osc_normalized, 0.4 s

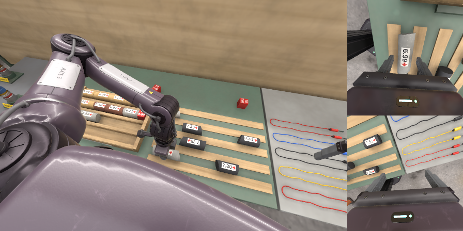R 408 -369 257, 0 0 -100, -1 -100 0, 110. L 280 148 61, 0 0 -100, 98 20 0, 63. Base. Head 26 57. Camera 118 29 656, 49 24 -84, 43 -90 0

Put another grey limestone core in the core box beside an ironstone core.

[0.000, 0.000, 0.000, 0.000, 0.000, 0.000, -1.00, -0.004, -0.001, -0.163, 0.009, -0.010, 0.001, -0.14, 0.000, 0.000, 0.000, 0.000, 0.000]
